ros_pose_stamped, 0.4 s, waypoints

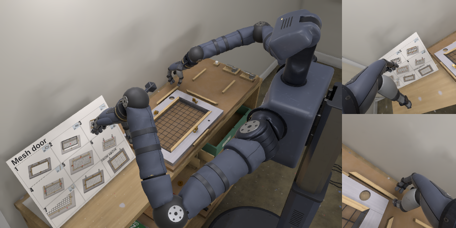R 627 -245 929, 0 0 -100, 99 -10 0, 22, tips 15 28 125, 24 66 126, 6 66 125, -10 40 66, -22 40 60. L 481 373 1168, 0 0 -100, -100 0 0, 96, tips 15 12 123, 21 -106 124, 4 -106 125, -13 -107 122, -28 -104 102. Base. Camera -81 951 1954, 39 -64 -66, -85 -52 0
right_pose: {position: {x: 0.6271, y: -0.2447, z: 0.9288}, orientation: {x: -0.742, y: -0.670, z: -0.002, w: 0.001}}
right_gripper: {position: 0.0224}
right_thumb: {thumb_x: 0.0146, thumb_y: 0.0282, thumb_z: 0.1245}
right_index: {index_x: 0.0239, index_y: 0.0656, index_z: 0.1256}
right_middle: {middle_x: 0.0059, middle_y: 0.0657, middle_z: 0.1254}
right_ring: {ring_x: -0.0097, ring_y: 0.0403, ring_z: 0.0658}
right_little: {little_x: -0.0217, little_y: 0.0395, little_z: 0.0596}
left_pose: {position: {x: 0.4814, y: 0.3734, z: 1.1685}, orientation: {x: 0.708, y: -0.707, z: 0.000, w: 0.000}}
left_gripper: {position: 0.0960}
left_thumb: {thumb_x: 0.0151, thumb_y: 0.0120, thumb_z: 0.1231}
left_index: {index_x: 0.0211, index_y: -0.1057, index_z: 0.1242}
left_middle: {middle_x: 0.0040, middle_y: -0.1062, middle_z: 0.1253}
left_ring: {ring_x: -0.0125, ring_y: -0.1069, ring_z: 0.1215}
left_little: {little_x: -0.0281, little_y: -0.1044, little_z: 0.1022}
base: {forward: 0.0000, left: 0.0000, turn_left: 0.000}

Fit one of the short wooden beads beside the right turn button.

right_pose: {position: {x: 0.6279, y: -0.2436, z: 0.8954}, orientation: {x: -0.742, y: -0.670, z: 0.002, w: 0.002}}
right_gripper: {position: 0.0223}
right_thumb: {thumb_x: 0.0147, thumb_y: 0.0285, thumb_z: 0.1245}
right_index: {index_x: 0.0241, index_y: 0.0655, index_z: 0.1256}
right_ring: {ring_x: -0.0097, ring_y: 0.0403, ring_z: 0.0659}
right_little: {little_x: -0.0216, little_y: 0.0396, little_z: 0.0596}
left_pose: {position: {x: 0.4815, y: 0.3737, z: 1.1683}, orientation: {x: 0.708, y: -0.707, z: 0.000, w: 0.000}}
